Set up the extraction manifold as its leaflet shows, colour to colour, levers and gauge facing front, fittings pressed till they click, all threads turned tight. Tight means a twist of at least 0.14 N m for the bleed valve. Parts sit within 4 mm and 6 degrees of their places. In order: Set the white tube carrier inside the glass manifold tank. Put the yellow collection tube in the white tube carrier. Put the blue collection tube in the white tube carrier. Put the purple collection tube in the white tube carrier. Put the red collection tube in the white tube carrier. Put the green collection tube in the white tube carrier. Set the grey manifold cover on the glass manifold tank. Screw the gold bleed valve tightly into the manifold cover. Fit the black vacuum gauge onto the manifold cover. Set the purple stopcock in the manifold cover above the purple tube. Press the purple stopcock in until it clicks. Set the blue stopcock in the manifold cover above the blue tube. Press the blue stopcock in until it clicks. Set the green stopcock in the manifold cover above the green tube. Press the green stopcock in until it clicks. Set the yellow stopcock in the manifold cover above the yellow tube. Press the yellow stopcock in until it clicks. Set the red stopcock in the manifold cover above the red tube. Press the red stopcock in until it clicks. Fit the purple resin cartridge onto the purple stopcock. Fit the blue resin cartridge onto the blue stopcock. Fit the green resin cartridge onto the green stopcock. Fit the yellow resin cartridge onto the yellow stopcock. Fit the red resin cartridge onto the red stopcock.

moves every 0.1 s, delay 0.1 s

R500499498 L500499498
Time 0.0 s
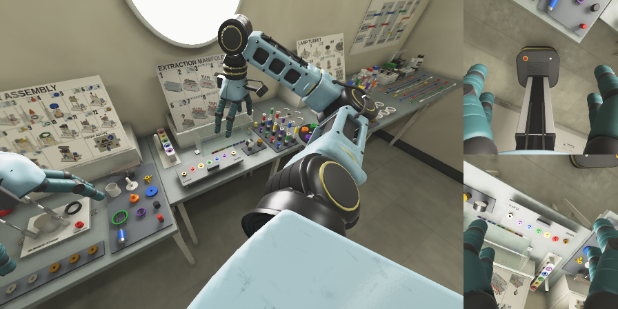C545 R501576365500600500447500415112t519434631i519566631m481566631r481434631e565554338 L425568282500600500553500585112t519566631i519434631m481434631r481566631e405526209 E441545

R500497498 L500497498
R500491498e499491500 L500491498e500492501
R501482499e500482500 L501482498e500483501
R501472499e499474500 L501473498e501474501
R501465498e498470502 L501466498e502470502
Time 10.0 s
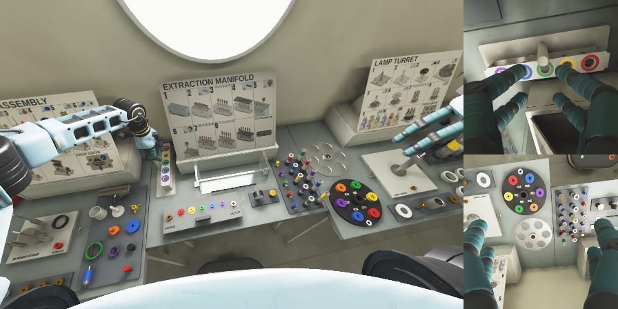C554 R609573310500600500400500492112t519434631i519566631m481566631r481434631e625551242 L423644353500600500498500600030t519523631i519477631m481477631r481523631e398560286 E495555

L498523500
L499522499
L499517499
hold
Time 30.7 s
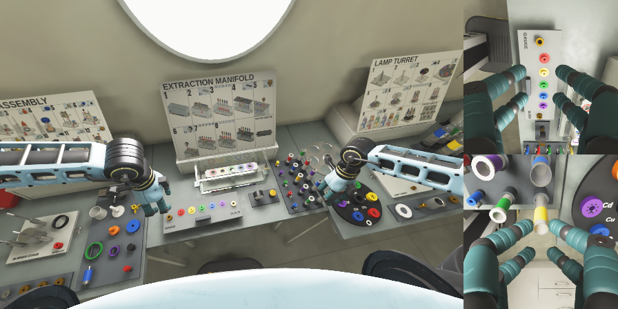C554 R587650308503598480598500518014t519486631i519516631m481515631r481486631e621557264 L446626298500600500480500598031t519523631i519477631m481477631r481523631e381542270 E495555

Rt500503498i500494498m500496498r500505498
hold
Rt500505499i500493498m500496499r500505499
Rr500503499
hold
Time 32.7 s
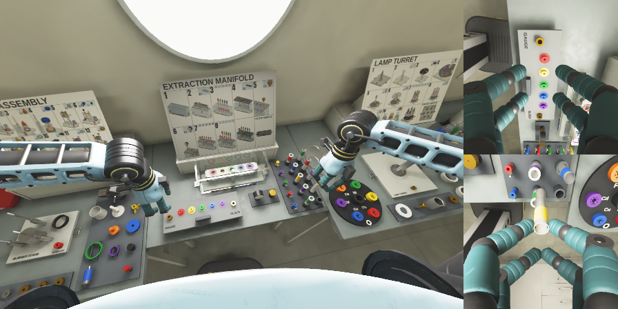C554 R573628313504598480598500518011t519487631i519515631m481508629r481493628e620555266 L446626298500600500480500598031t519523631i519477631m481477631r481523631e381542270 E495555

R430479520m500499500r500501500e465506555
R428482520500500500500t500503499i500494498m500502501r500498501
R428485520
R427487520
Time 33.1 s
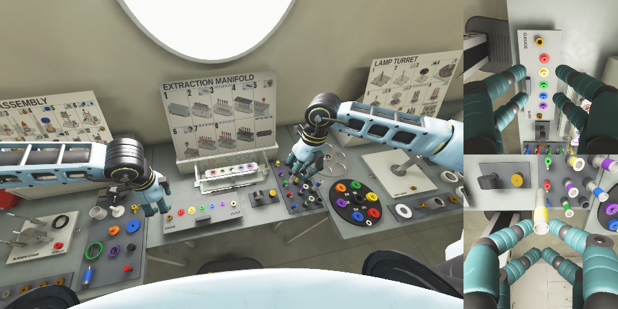C554 R554622319504598480598500518011t519487631i519515631m481508629r481493629e611557282 L446626298500600500480500598031t519523631i519477631m481477631r481523631e382542270 E495555

R427489520r500500501
R426491520t500504499i500493498m500499500r500501500
R426494520i500492497m500498499r500502499
R426496520t500505498i500491497m500497499r500503499
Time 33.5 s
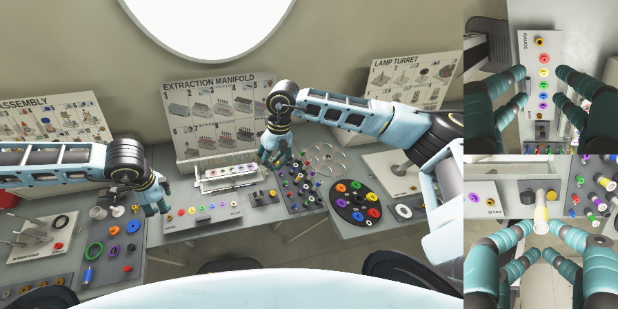C554 R529618326505598479598499518012t519487631i519514631m481509629r481492630e595559297 L446627298500600500480500598031t519523631i519477631m481477631r481523631e382542269 E495555

R427498520t500506498i500490497m500497499r500503499
R428501520r500503499
R431505520
R437509518
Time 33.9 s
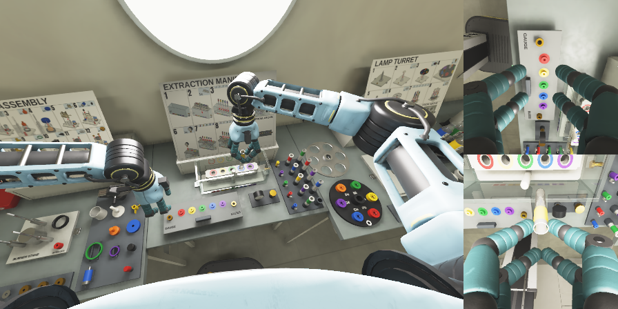C554 R506618333505598479598499518011t519487631i519514631m481508629r481494629e574560307 L446627298500600500480500598031t519523631i519477631m481477631r481523631e382542269 E495555

R452515514
R468521509
R484529505
R494536502
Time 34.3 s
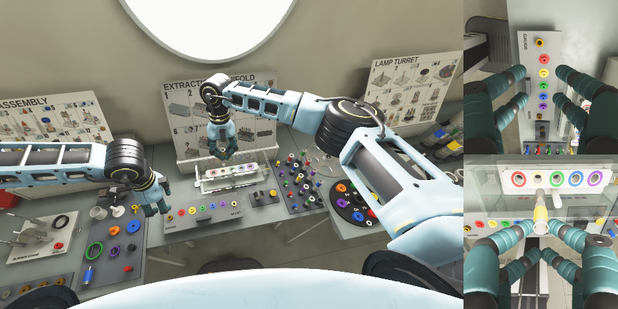C554 R491622338505598479598499518011t519487631i519514631m481508629r481494629e555561309 L446627298500600500480500598031t519523631i519477631m481477631r481523631e382542269 E495555

R500533501
R501526499
R501515499
Rt500504499i500493497m500501500r500499500
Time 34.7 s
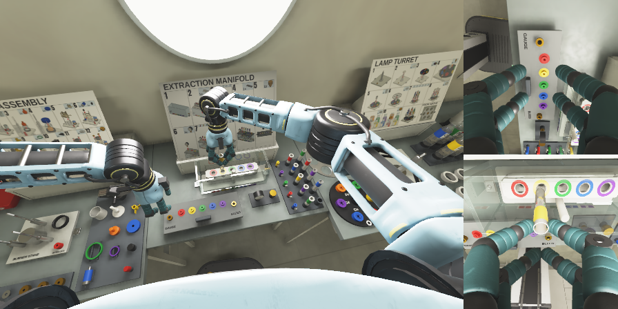C554 R490632338504598479598500518011t519487631i519514631m481508629r481494629e551566307 L446627298500600500480500598031t519523631i519477631m481477631r481523631e382542269 E495555

Ri500494498
hold
hold
hold
hold
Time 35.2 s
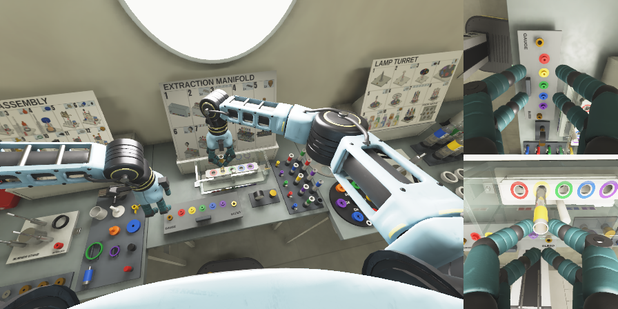C554 R490634338504598480598500518011t519486631i519514631m481509629r481493629e551566307 L446627298500600500480500598031t519523631i519477631m481477631r481523631e382542269 E495555

R502500499
R503500499
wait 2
R502499499
hold
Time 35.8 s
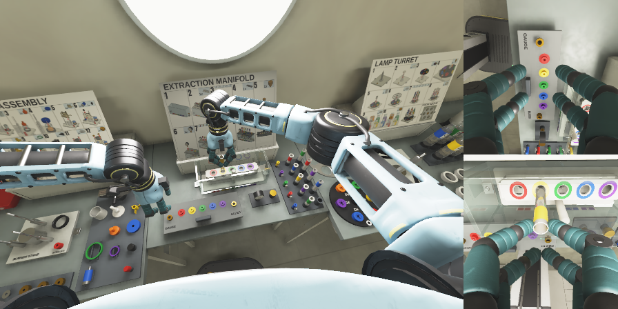C554 R490634338504598480598500518011t519486631i519514631m481509629r481493629e551567307 L446627298500600500480500598031t519523631i519477631m481477631r481523631e382542269 E495555

hold
R501504498501500500500
R501510496502500500500
R501517496
R502522497
R502528498
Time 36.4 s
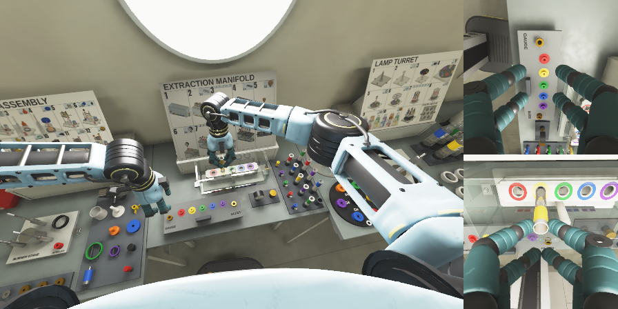C554 R490636338504598481598500518011t519486631i519514631m481509629r481493629e552567307 L446627298500600500480500598031t519523631i519477631m481477631r481523631e382542269 E495555

R501532498501500500500
R501529498
R501523498
R501513499
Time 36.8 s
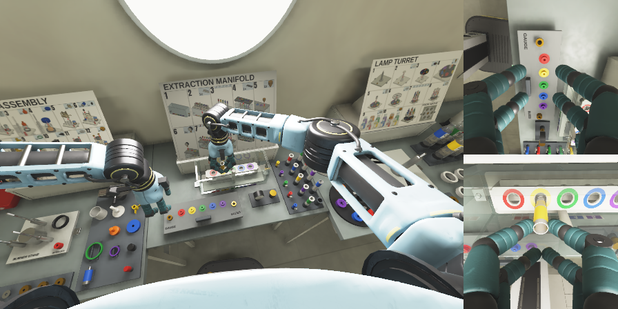C554 R490645337504598481598499518011t519486631i519514631m481509629r481493629e549571306 L446627298500600500480500598031t519523631i519477631m481477631r481523631e382542269 E495555

hold
hold
hold
R502500499
hold
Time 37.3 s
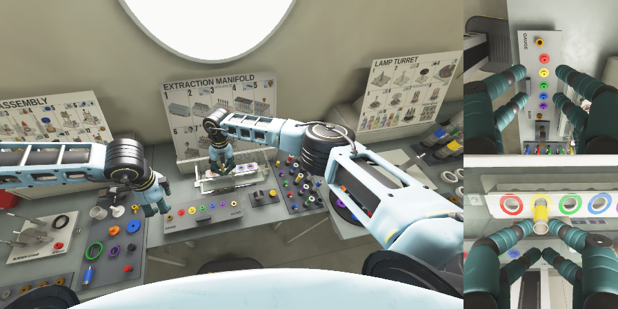C554 R490649338504598482598499518011t519487631i519514631m481509629r481493629e548573305 L446627298500600500480500598031t519523631i519477631m481477631r481523631e382542269 E495555

Rt500503499i500495498
Rt500501499i500498499
R501497499t500499500i500501500m500501500r500499500
R501490499t500497500i500503500m500504500r500496500
R503482498t500495500i500505500m500506500r500494500
R512477497t500495500i500505500m500507501r500492501
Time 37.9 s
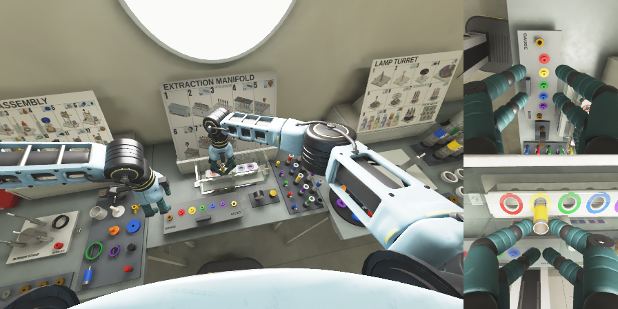C554 R491647338504598482598499518016t519484631i519516631m481511629r481491629e549573305 L446627298500600500480500598031t519523631i519477631m481477631r481523631e382542269 E495555

R525477494t500497500i500502500m500506502r500492502
R543479492m500505502
R559482489499500500500r500496501
R570486487 L502499499500500500500
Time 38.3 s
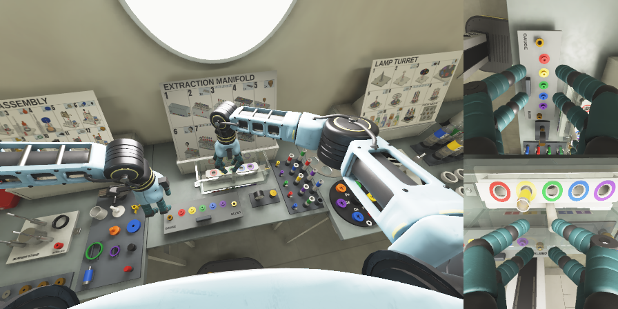C554 R496641336504598482598499518023t519480631i519520631m481517631r481483631e558570307 L446627298500600500480500598031t519523631i519477631m481477631r481523631e382542269 E495555

R575489486
R577491485
R578493485 L500500499
R578495485
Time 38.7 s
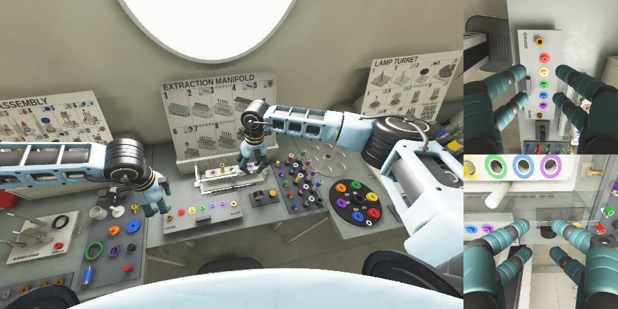C554 R521637332504598482598500518023t519480631i519519631m481518631r481481631e580567303 L446626298500600500480500598031t519523631i519477631m481477631r481523631e382542269 E495555

R578497486498500499500t500501500
R578498486
R578499485
R578500485
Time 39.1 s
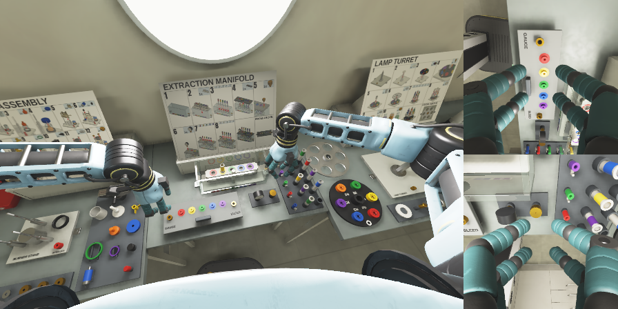C554 R542636329504598481598500518022t519481631i519519631m481518631r481481631e599564294 L446627298500600500480500598031t519523631i519477631m481477631r481523631e382542269 E495555

R577501485499500500500
R577503485
R574504486
R564506488
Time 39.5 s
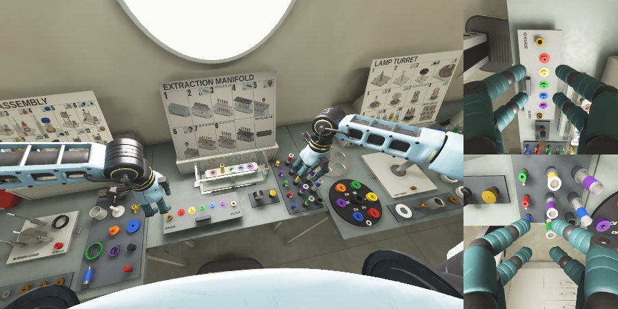C554 R568637324503598480598500518022t519481631i519519631m481518631r481481631e612560280 L446627298500600500480500598031t519523631i519477631m481477631r481523631e381542269 E495555

R551507490
R532510493
R517511496
R507509498
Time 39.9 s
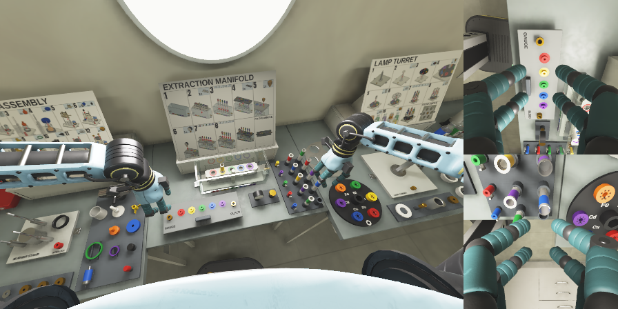C554 R584639321503598480598500518022t519481631i519519631m481518631r481481631e618558270 L446627298500600500480500598031t519523631i519477631m481477631r481523631e381542270 E495555

hold
hold
hold
hold
hold
